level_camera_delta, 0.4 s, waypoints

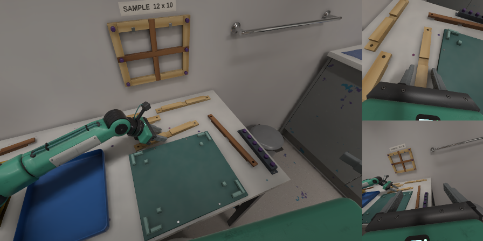R 426 327 221, -49 9 87, 87 4 49, 110. L -86 547 439, 60 72 34, 49 1 -87, 46. Base. Camera 572, 0 72 69, 100 0 0

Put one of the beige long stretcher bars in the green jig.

R500500500500500500500 L500506500500500500500 B500500500
